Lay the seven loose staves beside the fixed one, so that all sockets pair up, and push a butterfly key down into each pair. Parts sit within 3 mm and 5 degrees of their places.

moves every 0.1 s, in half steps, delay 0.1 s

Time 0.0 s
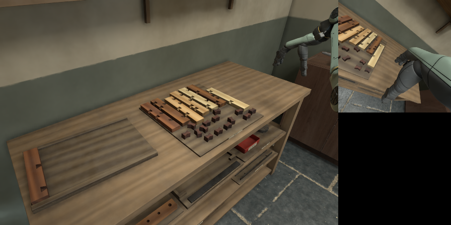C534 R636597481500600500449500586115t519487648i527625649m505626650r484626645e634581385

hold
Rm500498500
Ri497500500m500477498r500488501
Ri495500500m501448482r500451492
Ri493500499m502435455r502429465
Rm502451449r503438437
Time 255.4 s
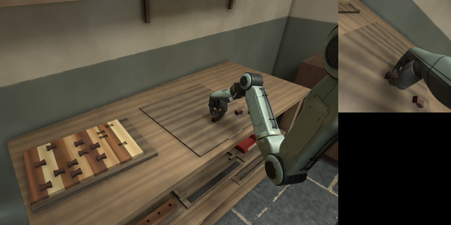C534 R557653468497600504442495582008t519537649i521576650m508552590r487548580e593636369

R500508500t500502500i500499500
Rt500505500i500495500
hold
R500500500t500505500i500495500
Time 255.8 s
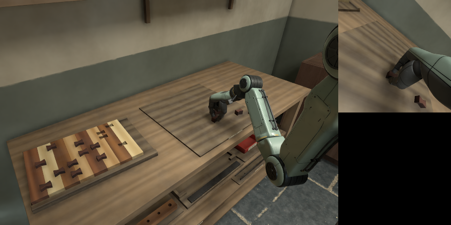C534 R557655468497600504442495582004t519540649i521574650m508552590r487548580e593636368

Rt500504500i501495500
Rt500502499i500497499r500500499
Rt501505498i501495498m500500497r500500497
Ri501495498m500500496r500500496
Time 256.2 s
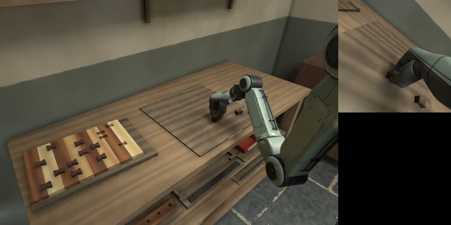C534 R557655468497600504442495582001t519541649i521571650m508552590r487548580e593636368

R500498500t501507498i501493498
R500486500m500500496r500500496
R500470500m500500496
R498452501m500500496r500500497
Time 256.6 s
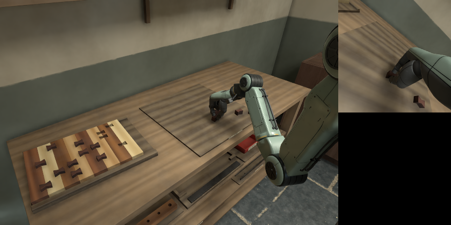C534 R557653468497600504442495582000t520542648i521570650m508552585r487548575e593636368

R489440497t501507498m500500496r500501497
R452448489m500500496r500501497
R412468480500502500500
R388484475m500501498r500501498
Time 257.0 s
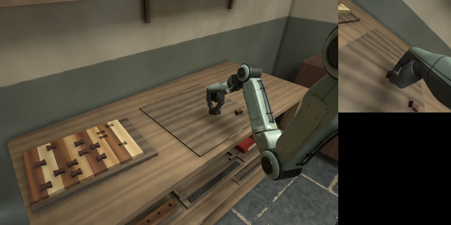C534 R550642466497600504443495582000t520542648i521570650m508553580r487549571e591635373

R382494472500502500500
R383500474
R384500473499502503500
R384500473
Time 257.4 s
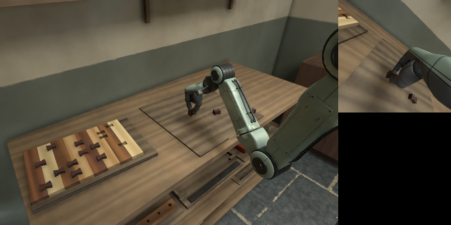C534 R524640460498600504444496583001t520542648i521570650m508554578r487550570e583634375

R383500474501502502500
R383500474
R383498474
R384498473501502502500
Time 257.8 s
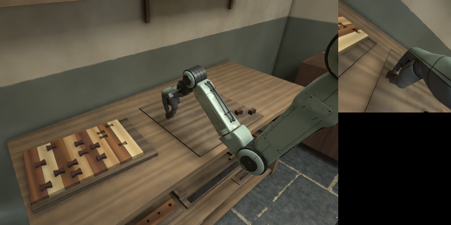C534 R497640454498600504446495584001t520542648i521570650m508554578r487550570e572631377

R384500473
R384500473499502503500
R384498476
R384498476501502502500
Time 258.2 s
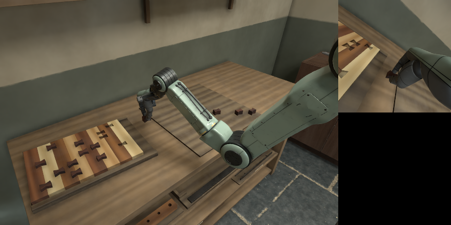C534 R471640448497600504447495585001t520542648i521570650m508554578r487550570e557626380

R385500475
R384498473501502502500
R385498475
R392500478501502502500
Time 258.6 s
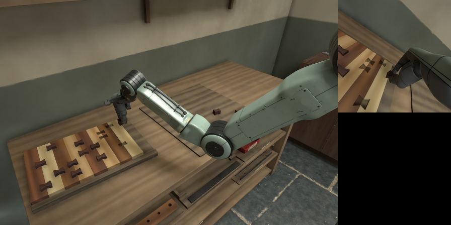C534 R445640442498600504448495586001t520542648i521570650m508554578r487550570e540616381

R400502480
R429508486
R466516494
R487518498
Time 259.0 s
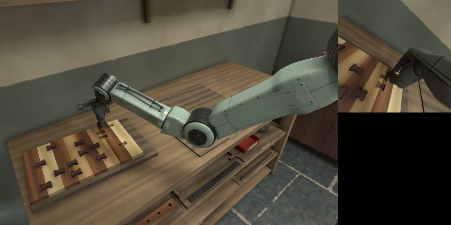C534 R426641438498600504449495586001t520542648i521570650m508554578r487550570e525604380

R491516501
R491512501
R496508500
R498504501
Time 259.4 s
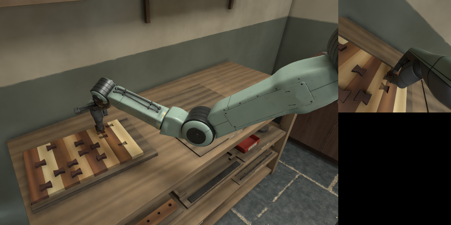C534 R424645438497600504449495586001t520542648i521570650m508554578r487550570e524603380

hold
hold
hold
hold
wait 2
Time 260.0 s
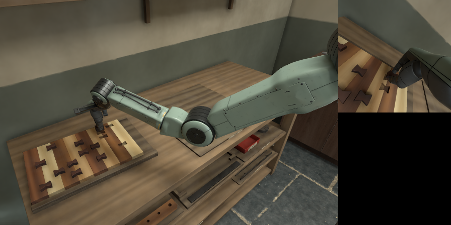C534 R424645438497600505449495586001t520542648i521570650m508554578r487550570e524603380

R500508500
R501516497
R501514497
R500508500
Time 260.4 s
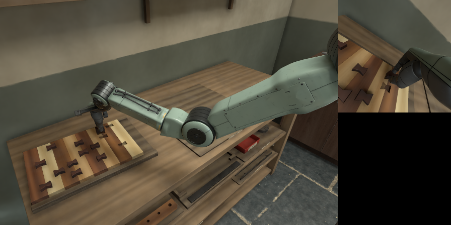C534 R424647437497600504449495586001t520542648i521570650m508554578r487550570e524603380

R501506502
R501506502
R500508500
R500508500
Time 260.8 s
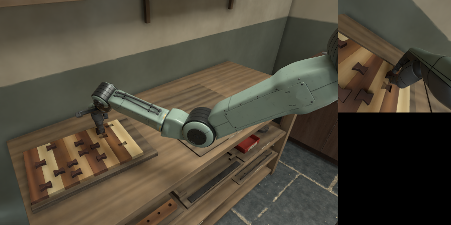C534 R424649438497600505449495586001t520542648i521570650m508554578r487550570e524603380

hold
R500500500
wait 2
Rt500503499i500496499
R500500500t501500500i500499500
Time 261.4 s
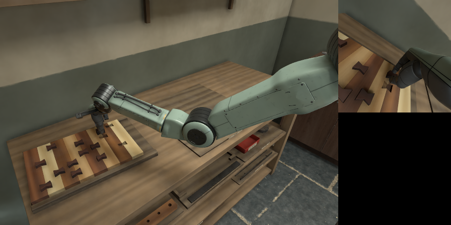C534 R424650438497600505449495586001t520542648i521570650m508554578r487550570e524603380

Rt500499500i500501500
hold
Rt500499500i500501500
Rt500499500i500502500
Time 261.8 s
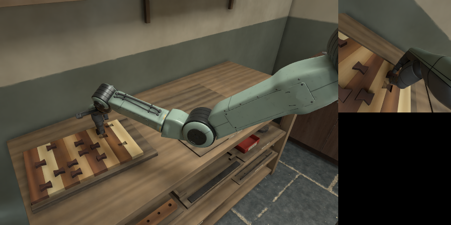C534 R424650438497600505449495586003t520541648i521572650m508554578r487550570e524603380

Rt500497500i499504500
hold
Rm500498504r500499504
Ri500501500m500499506r500499507
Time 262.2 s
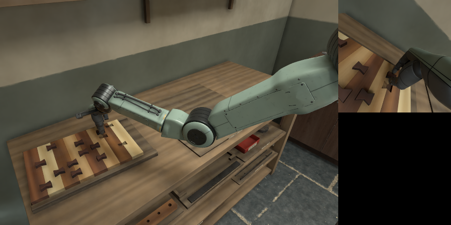C534 R424650438497600505449495586007t519538648i521575650m508554578r487550570e524603380

Rt500499500m500501505r500498507
Rm500501505r500499506
Rm500501504
hold
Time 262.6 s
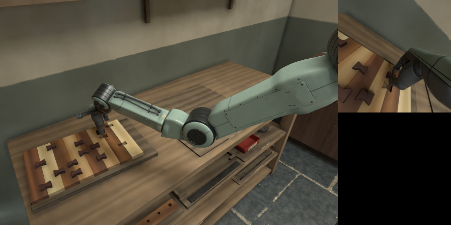C534 R424650438497600505449495586008t519537648i521576650m508553585r487548578e524603380

Rm500500503r500500501
R500496500
R500488500
R504484495m500499501
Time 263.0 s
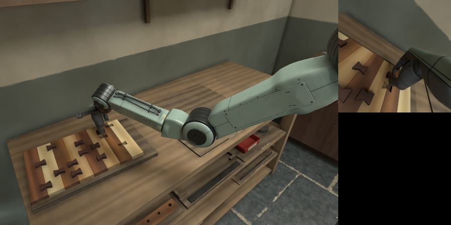C534 R424649438497600505449495586008t519537648i521576650m508553589r487548579e524603380

R511488487
R515496482
R515500482
R512506486
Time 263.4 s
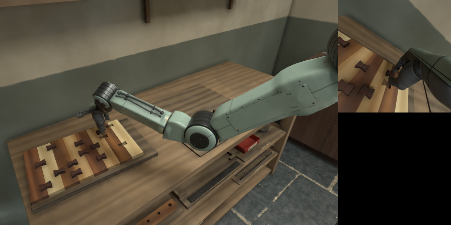C534 R426647435497600505449494586008t519537648i521576650m508552589r487548579e526606379

R505508492
R501508497
R500506500
hold
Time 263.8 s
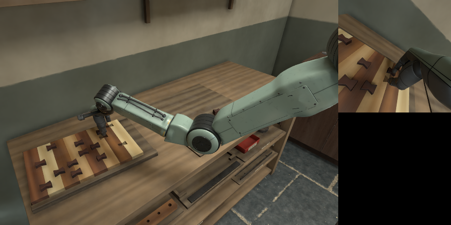C534 R427648433497600505449494586008t519537648i521575650m508552589r487548579e528608377

hold
R500494500
R503482501
R520468507
R545466513500502500500
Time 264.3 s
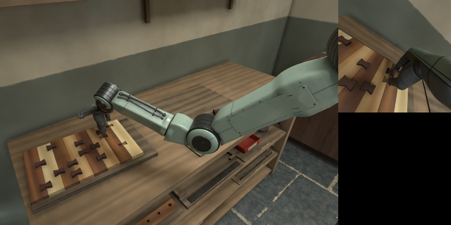C534 R428646434497600505449494586008t519537648i521576650m508552589r487548579e528607377

R577478524
R604492534499502498500
R616500536497502499500
R618502535499504498500
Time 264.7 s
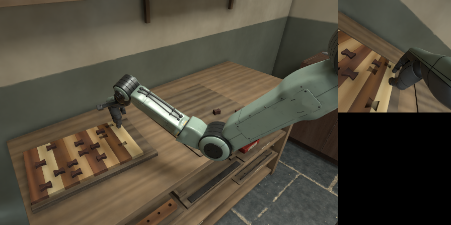C534 R446641439497600505450494587008t519537648i521576650m508552589r487548579e538616378

R618502535
R616500536499502498500
R617502538499504498500
R616502536
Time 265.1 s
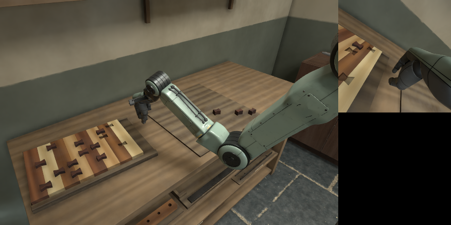C534 R473641447496600504452494588008t519537648i521576650m508552589r487548579e554625378

R618502535499502498500
R619500537499504498500
R617500538
R616502536
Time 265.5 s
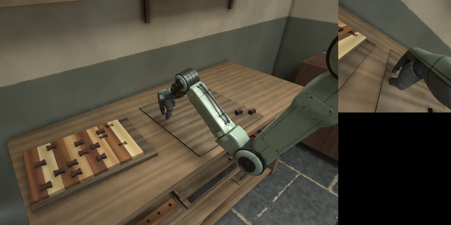C534 R499642455497600504454495589008t519537648i521576650m508552589r487548579e569631377

R616502536501504497500
R615500534
R615500534
R616502536500504500500
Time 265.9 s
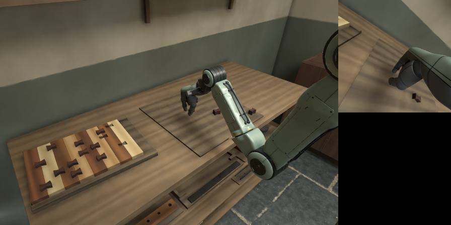C534 R525642463497600504456495589008t519537648i521576650m508552589r487548579e580634375

R616500536
R615500534499504498500
R615500534
R615500534501502497500
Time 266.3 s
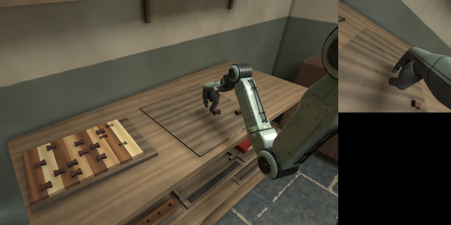C534 R551642471497600504458495591008t519537648i521576650m508552589r487548579e588635374

R615500537501504497500
R615500537
R614504535
R603508530499504498500
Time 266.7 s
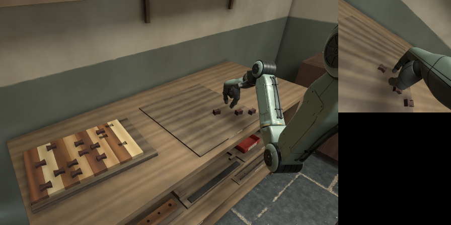C534 R577642479497600504459495591008t519537648i521576650m508552589r487548579e594634378

R567516519
R527524507
R508524502
R505518501502500499500
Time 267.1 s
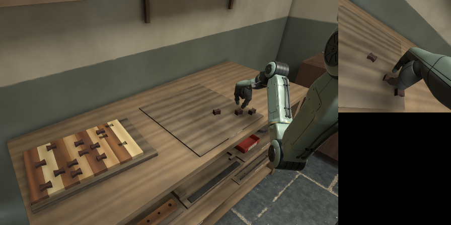C534 R590646482497600504461496592008t519537648i521576650m508552589r487548579e599633381

R504512502
R503506501
R500504500
R500502500
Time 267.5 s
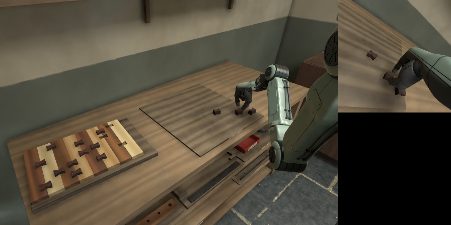C534 R591648483498600504461495592008t519537648i521576650m508552589r487548579e599634379

hold
hold
R498510501
R497522502
R497526502
